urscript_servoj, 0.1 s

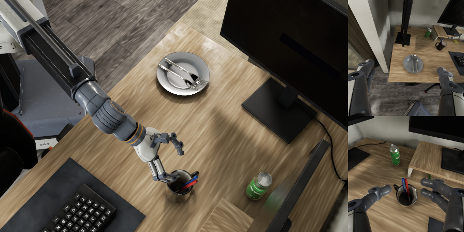R joints 56 88 189 33 -45 40, 560 -763 203, 70 -35 -62, -39 -92 9, 56, tips 0 -37 135, 12 36 136, -12 36 136. L joints -13 112 62 32 -72 59, 600 -80 403, 46 -62 -64, -73 -67 12, 126, tips 0 75 145, 12 -74 147, -12 -74 147. Torso joints 621. Camera 430 -1138 1182, 12 47 -87, 99 -15 6
servoj([0.9804, 1.5317, 0.189, 0.5683, -0.7868, 0.6992]) # right
rq_move(143) # right
set_thumb([0.000, -0.037, 0.135]) # right
set_index([0.012, 0.036, 0.136]) # right
set_middle([-0.012, 0.036, 0.136]) # right
servoj([-0.2213, 1.9505, 0.062, 0.5572, -1.2557, 1.0341]) # left
rq_move(0) # left
set_thumb([0.000, 0.075, 0.145]) # left
set_index([0.012, -0.074, 0.147]) # left
set_middle([-0.012, -0.074, 0.147]) # left
set_torso([0.621])

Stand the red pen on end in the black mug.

halt
